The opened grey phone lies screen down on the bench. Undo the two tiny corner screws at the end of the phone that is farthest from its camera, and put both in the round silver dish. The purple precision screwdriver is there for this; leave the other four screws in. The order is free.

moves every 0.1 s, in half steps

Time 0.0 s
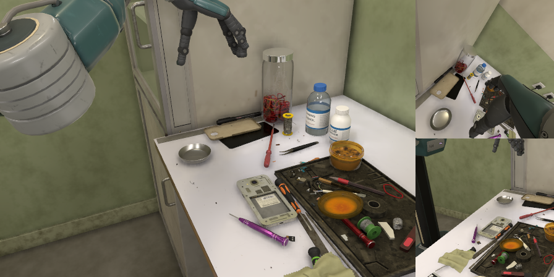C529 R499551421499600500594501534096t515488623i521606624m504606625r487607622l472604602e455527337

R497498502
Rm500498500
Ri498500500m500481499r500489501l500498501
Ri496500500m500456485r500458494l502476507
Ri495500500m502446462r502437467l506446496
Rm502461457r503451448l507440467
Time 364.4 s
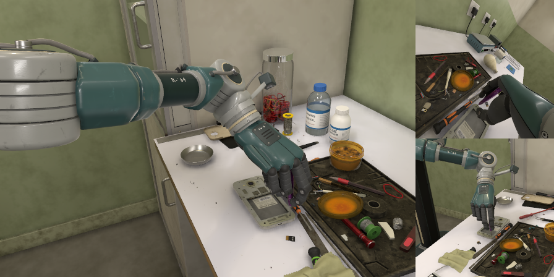C529 R529600372515599493565485425022t515525625i524562625m506563625r490540566l479539559e454532333

Rt500505500i499500500m500499500r500500501l500500501
Rt500506499i500499499m500498499r500499500l500500501
Rt499499501i501502501m500502501r500500501
Rt500500501i501502500
hold
Rt500501500
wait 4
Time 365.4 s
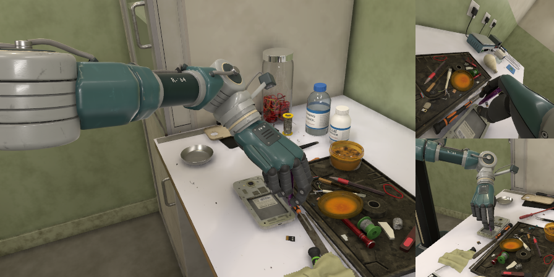C529 R529600372515599493565485425017t515531625i524563625m506563626r490540566l479539560e454532333

hold
Rt500506500i500496501m500495500
hold
Rt500506500i500495500m500494500
Rt500505500i500493500m500494500
Rt500505500i500493500m500494500
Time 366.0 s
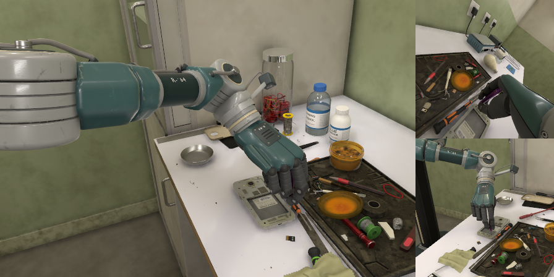C529 R529600371515599493565485425003t515538625i524556626m506556626r490540566l479539560e454532333

Rt500505499i499493499m500499499
Rt500504498i499498498m500497498r500500499l500500499
Rt500505498r500500497l500500497
Ri499499499
Rr500500497l501500497
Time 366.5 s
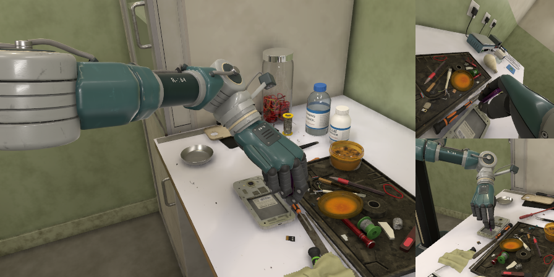C529 R529600372515599493565485425001t515539624i524555625m506555626r490540564l478539557e454532333

Rr500500497l501501498
hold
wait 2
R497504499
R497498499
R498492501t500504499i500499500r500501500
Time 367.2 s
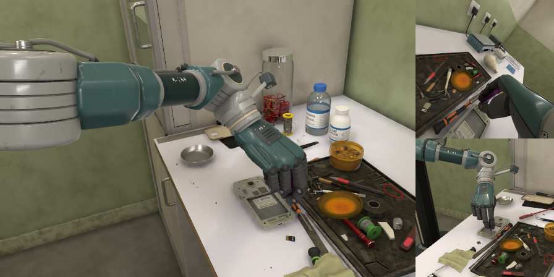C529 R529600371515599493565485425001t515539625i524555626m506555626r490540561l479540555e454532333

R497488502500502500500
R495486503500518500500
R496488505500540500500
R500494504500568500500e522516583
R503496505500584500500
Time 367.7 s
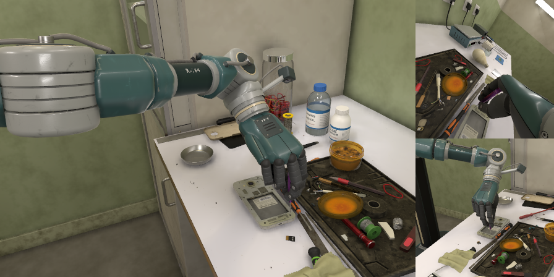C529 R530598371512599489537485408001t515539625i524555626m506555626r490541561l479540555e456532341

R500498504500578500500
R498498504500558500500
R497498499499526498500
R497498499499500498500
R494498499499490498500
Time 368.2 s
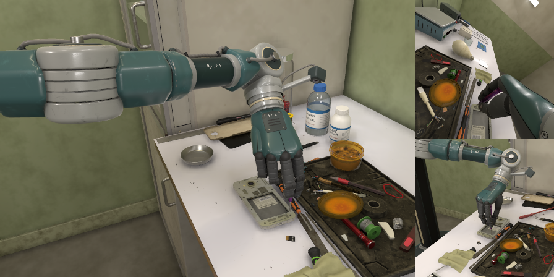C529 R530598372508599485507485401001t515539625i524555626m506555626r490541561l479540555e458536356

hold
R498498501500498500500
hold
hold
hold
R497502499
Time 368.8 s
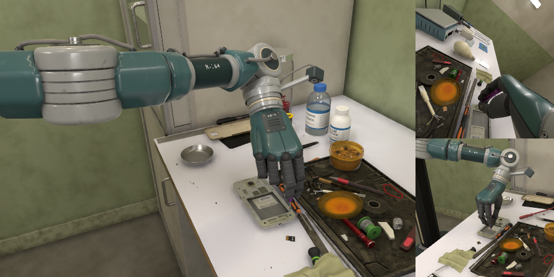C529 R530598372508599486509485402001t515539625i524555626m506555626r490541561l479540555e458536355

R497506499501500502500
R497506499
R498504501
R497504499
hold
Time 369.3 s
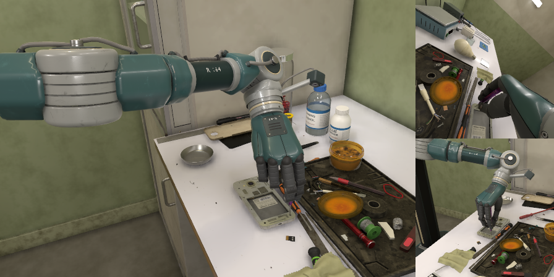C529 R530600372507599486509485401001t515539625i524555626m506555626r490541561l479540555e458537356

R497502499
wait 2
R497500502
hold
Rt500506498i499497499m500496498r500500499
R497504499t500507498r499501498l500500499
R497506499t500508497i499496498m499495498l500500498
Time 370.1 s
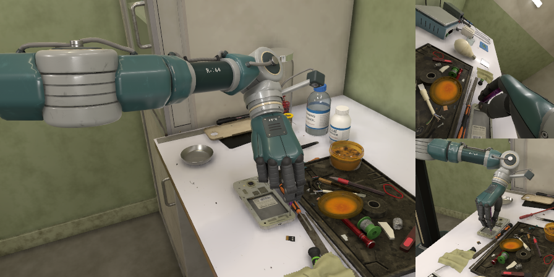C529 R530600372507599486509485401000t515539624i524555626m507554625r490541560l479540555e458537356

R497508499i499495498r500501498
R497512499r500501498l500501498e499500506
R497514499
hold
R494514499
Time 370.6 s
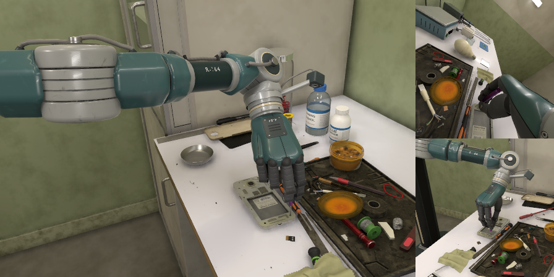C529 R530600372508599486509485401000t515540624i524554625m506552625r490542558l478541552e458537356

hold
hold
R497514499
hold
hold
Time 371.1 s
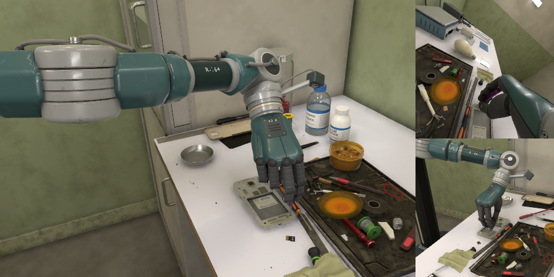C529 R530600371508599486509485401000t515540624i524554625m506552625r490542558l478541552e458537356

hold
hold
hold
hold
hold
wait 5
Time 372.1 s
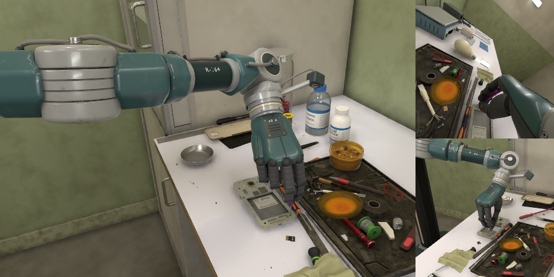C529 R530600371508599486509485401000t515540624i524554625m506552625r490542558l478541552e458537356

hold
hold
hold
hold
R496514500501498502500
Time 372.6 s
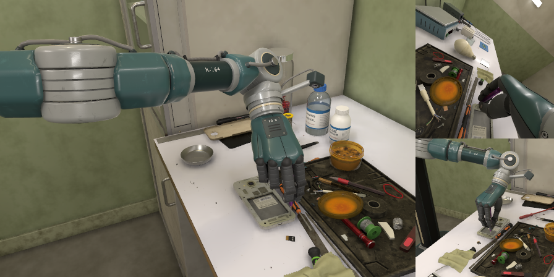C529 R530600371508599486509485401000t515540624i524554625m506552625r490542558l478541552e458537356

R493514500501494502500
R493514500501486502500
R493514500500480500500
R493514500498474501500
R494514499499472503500
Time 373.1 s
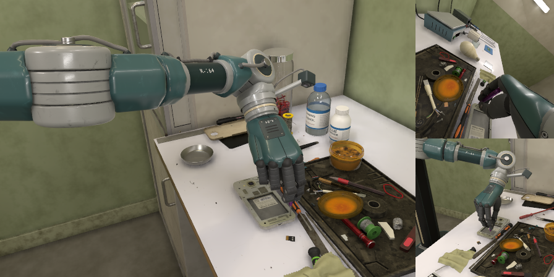C529 R530600371510599487521485403000t515540624i524554625m506551624r490542558l478541552e458535350

R494514499501476502500
R494514499501482502500
hold
R496514500499496503500
hold
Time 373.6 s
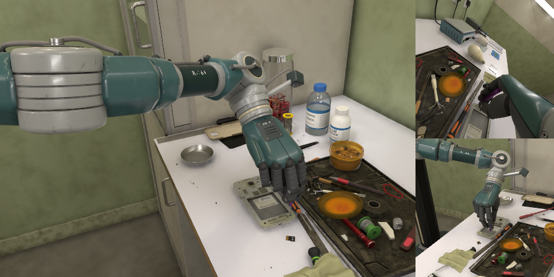C529 R530600371511599488533485407000t516540624i524554625m505551624r490542558l478541552e457534346

hold
R496514500501492502500
R496514500501486502500
R494514499500480500500
R493514500498478501500
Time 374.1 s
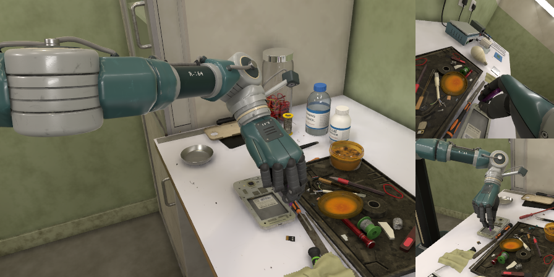C529 R529600372512599489541485410000t516541624i524554625m505551624r490542558l478541552e457534343

R494514499499476503500
R494514499499476503500
R494514499501480502500
R494514499500486500500
hold
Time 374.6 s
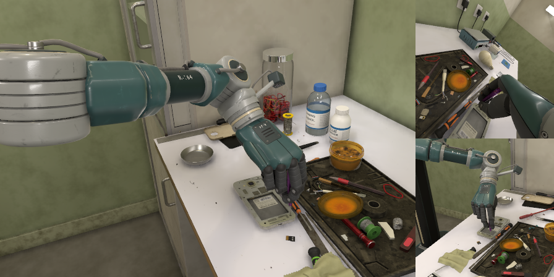C529 R529600372514599491556485418000t516541624i524554625m505551624r490542558l478541552e455533337

hold
R496514498499498503500
hold
Re501500502
hold
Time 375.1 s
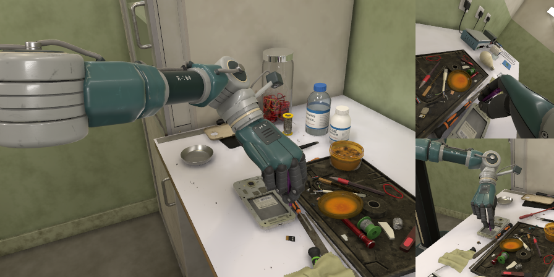C529 R529600371514599492557485419000t516541624i524554625m505551624r490542558l478541552e455533336

R496514500
hold
R496514500501498502500
R494512499501492502500
R494510499499486503500
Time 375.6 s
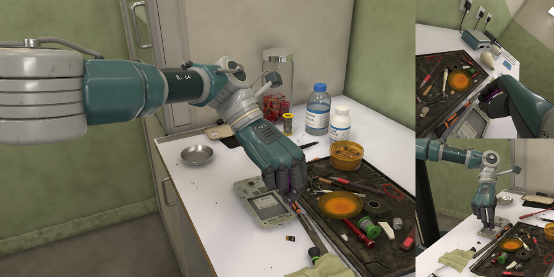C529 R529600372514599492559485420000t516541624i524554625m505551624r490542558l478541552e455532335

R494508499498482501500
R494508499498480501500
R494506499500480500500
R496506498501480502500
R497506499501478502500
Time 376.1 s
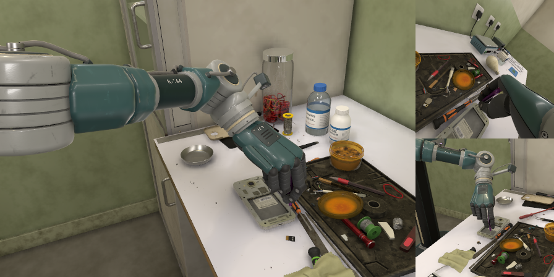C529 R529600371515599494571485431000t516541624i524554625m505550624r490542558l478541552e453531330

R497504499498482501500
R496506500500488500500
R497506499500494500500
hold
hold
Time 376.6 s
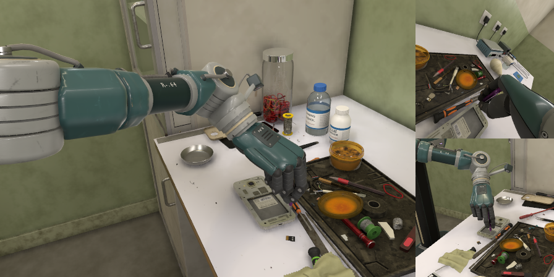C529 R529600371515599496577485438000t516541624i524554625m505550624r490542558l478541552e452531327

hold
R494508499
R494510499
hold
hold
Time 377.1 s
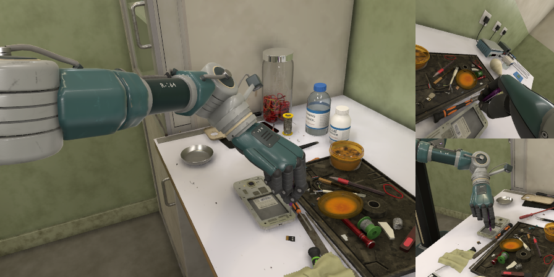C529 R529600371516599496577485438000t516541624i524554625m505550624r490542558l478541552e451531327

hold
Rt500504499i499497499m500501500
Rt499499500i499502500m501505501r500500502l501499502
Rt499491500i500508500m501512501r500498504l500499503
Rt499487501i500510500m501512501r500498507l501498506
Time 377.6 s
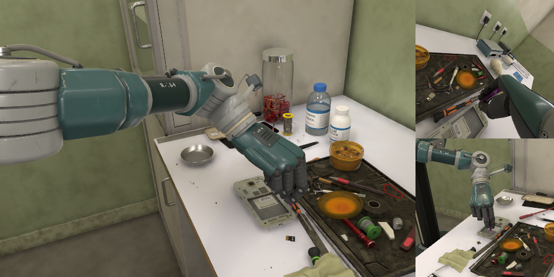C529 R529600371516599496577485438001t516539624i524557625m506553623r490542560l479541554e451531327

R497510499i500509500m501514502
Rm500507501r500499503
Ri500502500m500502500r500500502l500500501
Rr500500501l500500501
Ri500499500m500499500
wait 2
Ri500501500
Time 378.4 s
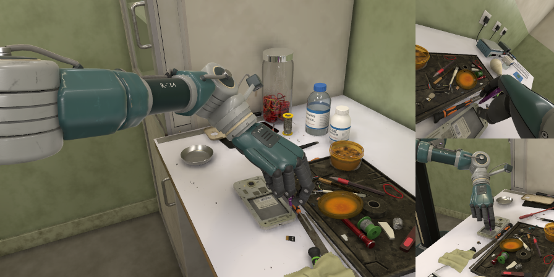C529 R529600371516599496577485438022t515528625i524565625m506565625r490540566l479539560e451531327

Rt500493501i499510502m499493495
Rt500479502i498523503m499482481
Rt500468500i495532500m499481465
Rt500469497i495528496m499489462
Rt500480496m501495471
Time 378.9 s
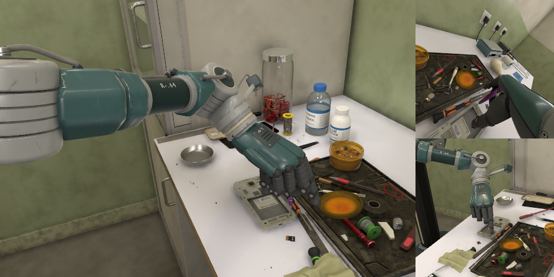C529 R529600371516599496577485438060t515497625i520599626m505545589r490540566l479539560e451531327

R496510500i496507497m501498489
Rm501499497
Rm501499496
Ri499503499m500500495
Rt500509501i499497500m500500497
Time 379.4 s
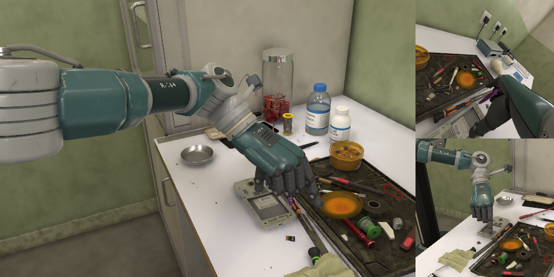C529 R529600371516599496577485438070t515488623i516602625m506543574r490540566l479539560e451531327

R497510499500500500500t500514502i499491501
R499510498502500499500t500516501i500487501m500500501
R499510498t500513500i500489500
R499510498500500500500t500511500i500490500
Rt500512500i500490500
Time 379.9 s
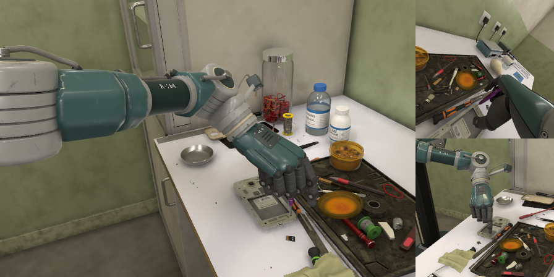C529 R529600371517599496577485438041t515509624i515586626m506543574r490540566l479539560e451531327

Rt500512500i500489500
Rt500510500i500490500
Rt500509500i500488500
Rt500509500i500487500
Rt500509500i500493500
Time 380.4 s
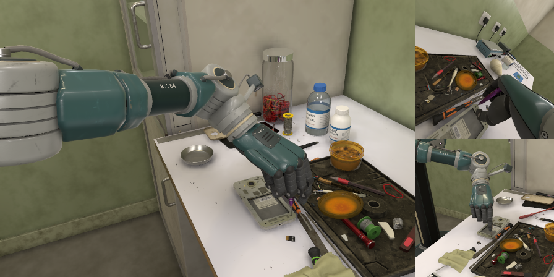C529 R529600371517598496577484438016t515525625i515568626m506543574r490540566l479539560e451531327

Rt500503500i500494500
Rt500504500
Rt500503499i501493498r500500499
Rt500502500i500499500r500501500
Ri500501500r500501500
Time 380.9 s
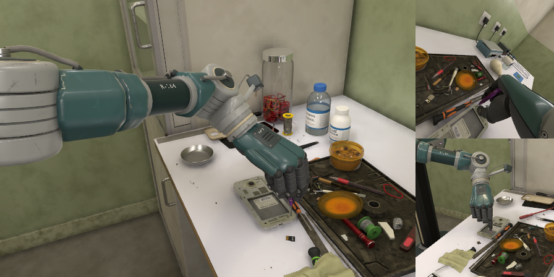C529 R529600371517598496577484438006t515531624i516561625m506543574r490540566l479539560e451531327

Rr500500501
Rm500501500r500499500
hold
hold
R498508501
R499508503
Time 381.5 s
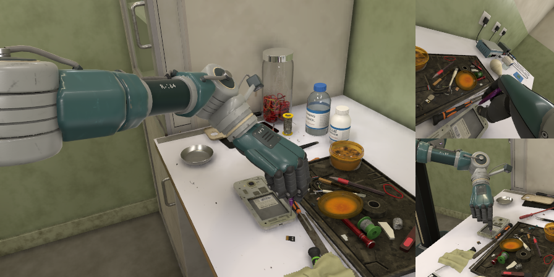C529 R529600371517598496577484438007t515531625i516562626m506544574r490540566l479539560e451531327

hold
hold
hold
Rt500504500i500497500
Rt500506500i500495500
Rt500506500i501495500
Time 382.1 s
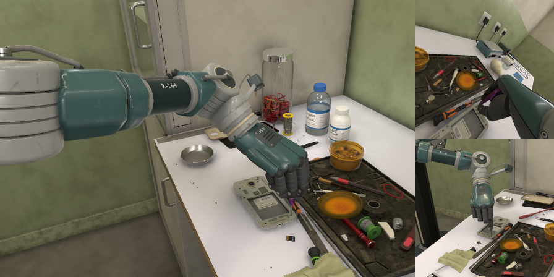C529 R530600371517598496577484438002t515535625i516560626m506544574r490540566l479539560e452532327

Rt500506500i500499500
Rt500505500
Rt500503499i500498499
Rt500505498i501492498m500499499r500500499l500500499
Rt500505498i501491498m500500497r500500497l500500497
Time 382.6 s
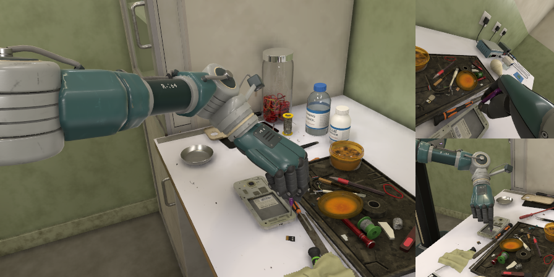C529 R530600371517598496577484438000t515538625i516559626m506544574r490540565l479539559e452532327

hold
Rt500506498m500500497r500500497l501500497
Rm500500497r500500497
Rm500500497l501501498
hold
Rm500500497r500501498l500501499
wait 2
R497504502
R497500502498500501500
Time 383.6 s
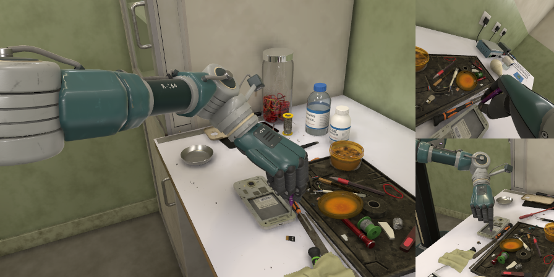C529 R530600371517598496577484438000t515538624i516558626m506545567r490541560l479540554e452532327

R498494504r499501499l500500499e500490504
R497490502500504500500
R497488502500522500500t500505498i501494498
R496488500500540500500i501495498r500500501l500500501
R498494504500552500500m500499501
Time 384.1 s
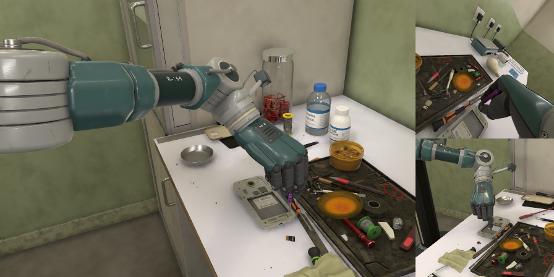C529 R530598371516599493568484428000t515537624i516557626m506544567r490541559l478540554e453530331

R499496503500550500500
R498498501500526500500
R497498499500500500500
R496498498
hold
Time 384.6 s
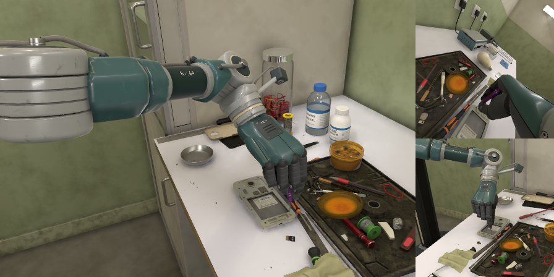C529 R530598371514599491553485417000t515537624i516558626m506544568r490541560l478540554e455532337

hold
hold
R498498501
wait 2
R497500499499500498500
R497502499498500497500
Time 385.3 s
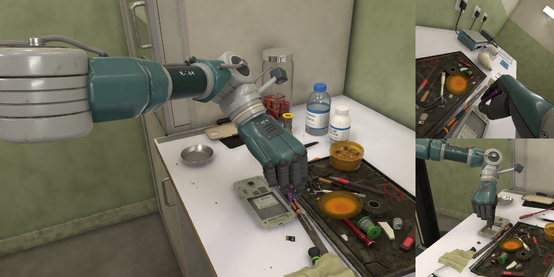C529 R530598371515598490554484417000t515537624i516558626m506544568r490541560l478540554e455532337

R497504499
R498502501
hold
R498500501
hold
hold
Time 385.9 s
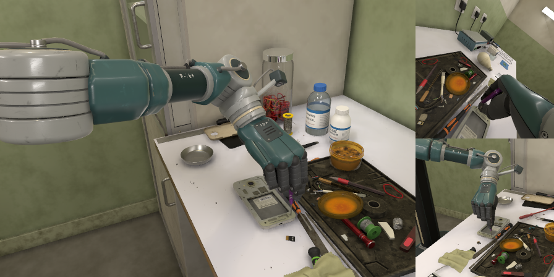C529 R530599371515598490553483417000t515537624i516558626m506544568r490541560l478540554e455532337

hold
R497498502
hold
R497500502
R497502502
R497504502t501506499r500500501
hold
R497502499
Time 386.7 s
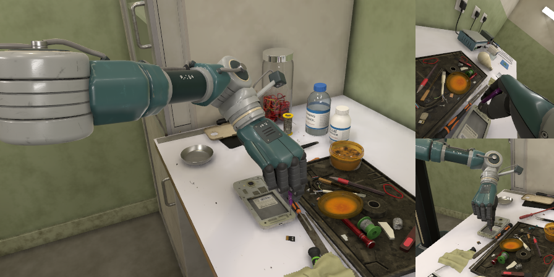C529 R530600371516598490553483417000t515538625i516558626m506544568r490541561l478540555e455533337

hold
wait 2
Rt501510496i501491497m500500499r500500499
R497500499500498500500t502513495i502489496m500501498r500501498l501500498
R497502499500496500500i502488496m500500497r500501497l501501498
R497502499500492500500m500500497l501501498
